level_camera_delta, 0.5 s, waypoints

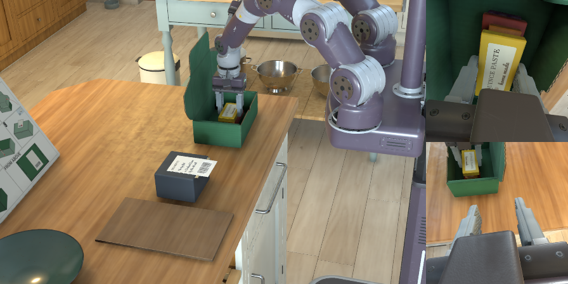R 30 785 1992, -36 56 -75, -93 -20 30, 50. L 5 928 1741, -1 100 0, 96 1 -27, 51. Base. Camera 983, -3 51 86, 100 5 0

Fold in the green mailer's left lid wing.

R500500500 L500498500500500500513 B500500500
